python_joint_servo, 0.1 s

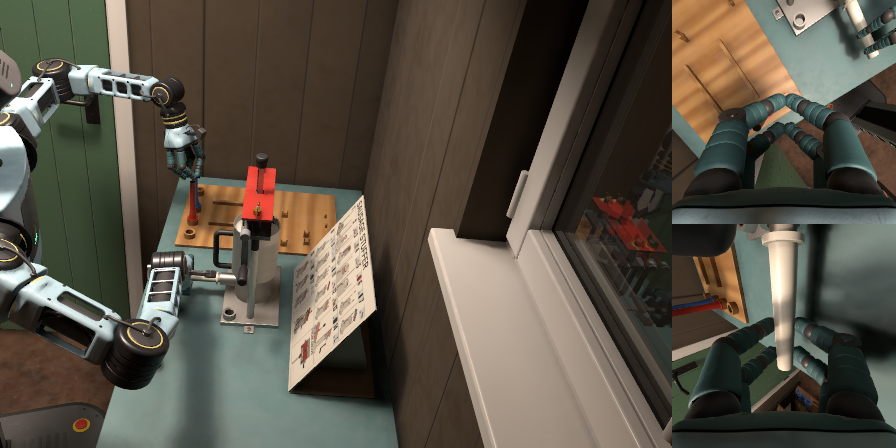R joints 67 38 -92 113 -120 37 8, 426 55 834, 22 68 -70, -21 -67 -71, 15, tips 18 -15 131, 19 16 131, -19 17 131, -19 -14 131. L joints 110 74 -102 110 -77 76 -105, 481 283 987, 21 -27 -94, -77 -64 1, 0, tips 19 8 130, 19 -5 130, -19 -6 131, -19 7 131. Torso joints 648. Base. Camera 263 -1161 1870, 34 75 -57, 94 -33 13
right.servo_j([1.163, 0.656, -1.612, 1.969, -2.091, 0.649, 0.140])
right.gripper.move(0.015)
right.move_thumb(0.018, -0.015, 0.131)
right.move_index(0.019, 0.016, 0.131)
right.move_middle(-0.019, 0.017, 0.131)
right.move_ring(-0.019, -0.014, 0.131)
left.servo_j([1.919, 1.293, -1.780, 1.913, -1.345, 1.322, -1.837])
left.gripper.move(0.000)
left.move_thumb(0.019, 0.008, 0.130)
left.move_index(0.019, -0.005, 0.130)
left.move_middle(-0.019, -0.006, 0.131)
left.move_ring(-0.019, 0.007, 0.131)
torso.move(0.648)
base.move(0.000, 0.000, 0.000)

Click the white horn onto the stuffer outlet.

right.servo_j([1.178, 0.654, -1.613, 1.939, -2.032, 0.641, 0.088])
right.gripper.move(0.000)
right.move_thumb(0.018, 0.001, 0.125)
right.move_index(0.019, -0.008, 0.119)
right.move_middle(-0.019, -0.006, 0.120)
right.move_ring(-0.019, 0.006, 0.121)
left.move_thumb(0.019, 0.005, 0.129)
left.move_index(0.019, -0.002, 0.129)
left.move_middle(-0.019, -0.003, 0.129)
left.move_ring(-0.019, 0.003, 0.129)
